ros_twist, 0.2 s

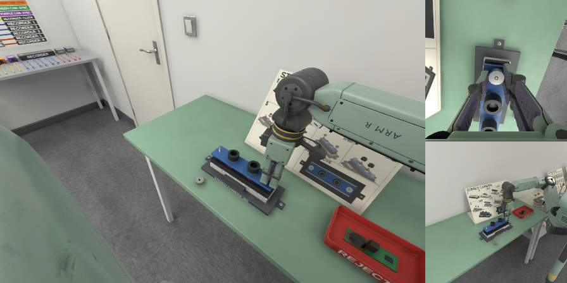R 562 124 95, 0 0 -100, -100 -8 0, 24. Base. Camera 222 54 476, 59 48 -65, 63 -77 0

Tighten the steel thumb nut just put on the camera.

twist: {linear: {x: 0.000, y: 0.002, z: 0.000}, angular: {x: -0.02, y: 0.03, z: -0.30}}
gripper: {position: 0.017}
cmd_vel: {linear: {x: 0.000, y: 0.000}, angular: {z: 0.00}}
